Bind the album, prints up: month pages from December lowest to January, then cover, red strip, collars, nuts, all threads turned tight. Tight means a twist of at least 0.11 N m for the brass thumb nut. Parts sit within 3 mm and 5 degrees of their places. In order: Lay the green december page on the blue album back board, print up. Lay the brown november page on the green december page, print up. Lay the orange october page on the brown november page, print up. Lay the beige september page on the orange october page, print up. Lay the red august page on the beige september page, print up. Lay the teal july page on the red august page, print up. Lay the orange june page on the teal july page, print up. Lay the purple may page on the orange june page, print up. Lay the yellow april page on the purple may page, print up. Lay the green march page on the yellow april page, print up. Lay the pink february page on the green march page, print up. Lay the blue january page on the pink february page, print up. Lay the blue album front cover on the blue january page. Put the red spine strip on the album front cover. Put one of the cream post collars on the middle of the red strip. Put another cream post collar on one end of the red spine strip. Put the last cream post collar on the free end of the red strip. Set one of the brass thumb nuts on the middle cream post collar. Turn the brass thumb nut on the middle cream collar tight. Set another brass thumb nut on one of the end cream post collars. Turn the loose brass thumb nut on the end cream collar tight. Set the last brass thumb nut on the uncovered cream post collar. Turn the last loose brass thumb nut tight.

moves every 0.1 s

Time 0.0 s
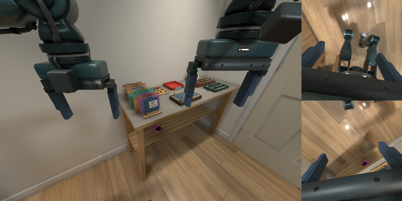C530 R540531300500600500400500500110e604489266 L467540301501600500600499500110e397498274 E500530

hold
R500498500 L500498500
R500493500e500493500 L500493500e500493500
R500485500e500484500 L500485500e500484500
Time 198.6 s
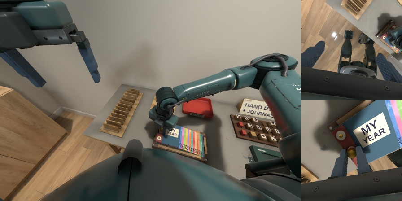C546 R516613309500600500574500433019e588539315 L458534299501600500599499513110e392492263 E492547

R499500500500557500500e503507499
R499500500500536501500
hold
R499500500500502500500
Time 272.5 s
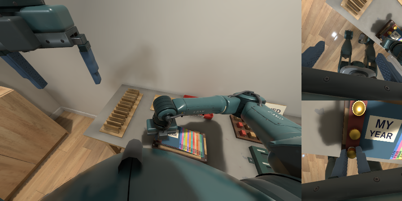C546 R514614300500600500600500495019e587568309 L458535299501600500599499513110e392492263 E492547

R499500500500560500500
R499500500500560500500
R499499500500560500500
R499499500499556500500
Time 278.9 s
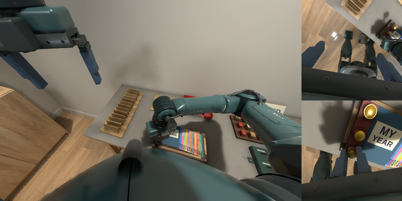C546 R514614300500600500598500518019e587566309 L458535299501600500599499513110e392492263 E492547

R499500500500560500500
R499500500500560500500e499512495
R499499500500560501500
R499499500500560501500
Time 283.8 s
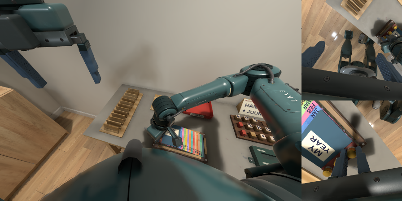C546 R513614300500600500420500440019e585546316 L458534299501600500599499513110e392492263 E492547

R500500500499560500500
R500499500499560500500
R500500500500560500500
R500500500500561500500e501509497
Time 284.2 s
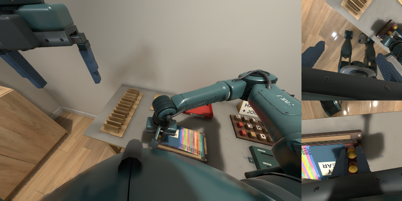C546 R513614300500600500403500526019e586551314 L458534299501600500599499513110e392492263 E492547

R500499500500560500500
R500499500500561500500
R500500500500560500500
R500500500500560500500
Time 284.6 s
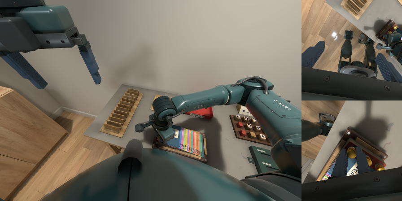C546 R513614300500600500460500592019e587556313 L458535299501600500599499513110e392492263 E492547

R500499500500560500500e501509497
R500499500500560500500
R500500500500560500500
R499499500500560500500
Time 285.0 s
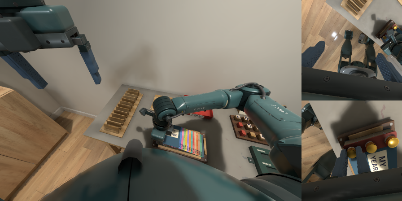C546 R513614300500600500547500588019e587561311 L458535299501600500599499513110e392492263 E492547

R499499500499560500500
R499499500499560500500
R499500500500561500500e500510496
R499500500500561500500
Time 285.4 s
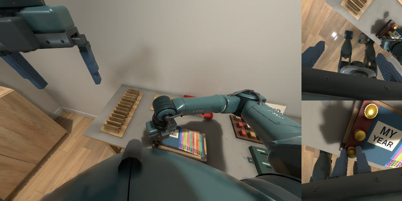C546 R513614300500600500598500518019e587567309 L458535299501600500599499513110e392492263 E492547

R499499500500561500500
R499499500500561500500
R499499500500560500500
R499499500500559500500
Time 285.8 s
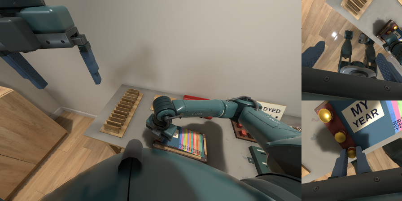C546 R513615300500600500575500434019e586573306 L458535299501600500599499513110e391492263 E492547

R499499500500546500500
R499499500500523501500
hold
hold
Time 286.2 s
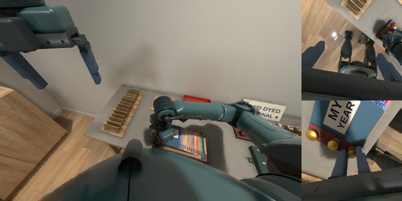C546 R513615300500600500541500409019e586577304 L458535299501600500599499513110e391492263 E492547

R499499500500500500510
R499499500500500500508
hold
hold
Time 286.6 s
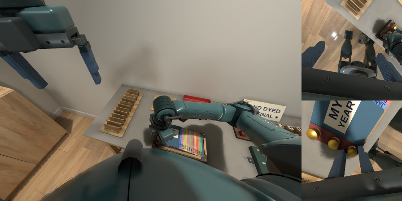C546 R513614300500600500541500409027e586576304 L458535299501600500599499513110e392492263 E492547

R500501499500495500500
R500501499500475500500
R501500500500454500500
R501500501501444500500
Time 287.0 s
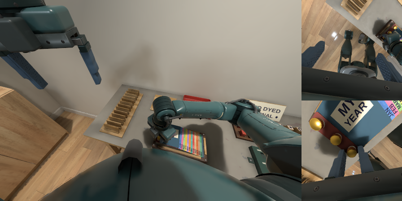C546 R513614300500600500571500429027e586574306 L458535299501600500599499513110e392492263 E492547

R500500500501443500500
R500500500500443500500
R500500500500442500500
R500500500500441500500e502484507
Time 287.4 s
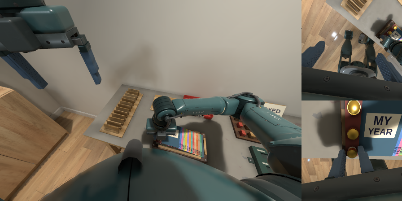C546 R513615300500600500600500507027e587568309 L458535299501600500599499513110e392492263 E492547

R500500500500441500500
R500500500500442500500
R500500500500442500500
R500500500500442500500
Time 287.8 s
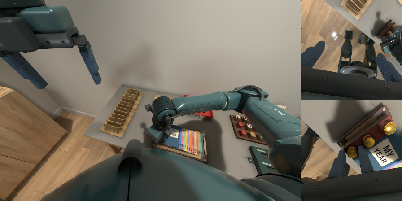C546 R513615300500600500559500581027e587562311 L458535299501600500599499513110e392492263 E492547

R501500500500442500500
R500499500500442501500
R500500500500441500500
R500500500500441500500
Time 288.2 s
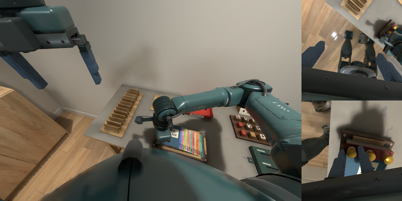C546 R513614300500600500476500597027e587557313 L458535299501600500599499513110e392492263 E492547

R500500500500442500500e498487504
R500500500500442500500
R500500500500445500473
R500500500500466500500
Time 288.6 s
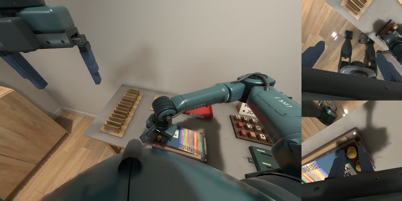C546 R513614300500600500411500546026e586552314 L458535299501600500599499513110e392492263 E492547

R500500500500488500500
hold
R500499500500504500500
R500499500500524500500
